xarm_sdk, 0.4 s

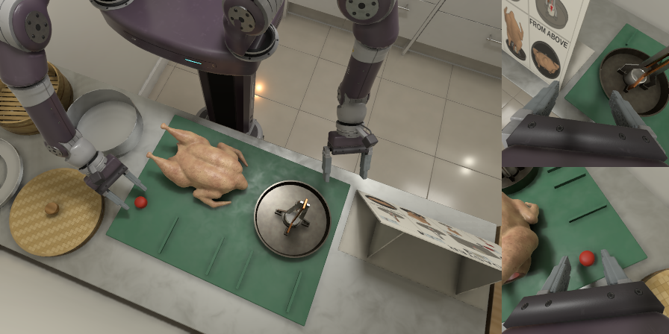R 488 13 59, 19 64 -74, 96 -27 1, 58. L 218 536 104, 63 32 -71, 46 -89 0, 94. Base. Camera 557 376 891, -31 -10 -94, -38 93 2
right.set_servo_cartesian([487.9, 12.8, 58.8, 179.5, -42.0, 74.5])
right.set_gripper_position(521)
left.set_servo_cartesian([218.0, 535.7, 103.9, 179.9, -44.7, 27.4])
left.set_gripper_position(846)
base.move(0.0, 0.0, 0.0)

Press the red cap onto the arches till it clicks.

right.set_servo_cartesian([492.4, 28.9, 30.3, 179.4, -42.3, 74.7])
left.set_servo_cartesian([218.0, 535.6, 103.9, 179.9, -44.7, 27.4])
base.move(0.1, -0.1, 0.0)
